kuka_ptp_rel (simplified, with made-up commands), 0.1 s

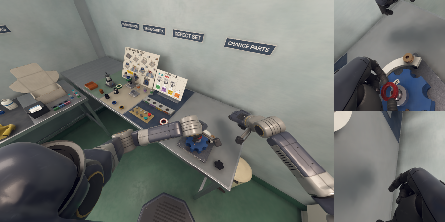R joints 55 60 -82 93 40 -54 -21, 604 -241 992, 42 -37 -83, 67 75 0, 39, tips 15 10 124, 15 84 125, 7 43 74, -10 40 66, -21 40 59. L joints 14 46 -71 101 19 -86 45, 460 -40 972, 0 0 -100, -93 37 0, 17, tips 17 -24 107, 17 -68 108, 6 -45 63, -10 -43 56, -22 -42 51. Torso joints 651. Base. Camera 110 23 1512, 65 21 -73, 31 -95 0

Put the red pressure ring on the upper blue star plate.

L: PTP_REL {A1 0.02, A2 -0.37, A3 -0.22, A4 -0.53, A5 -0.37, A6 0.66, A7 -0.08}
L: GRIP(2.1)
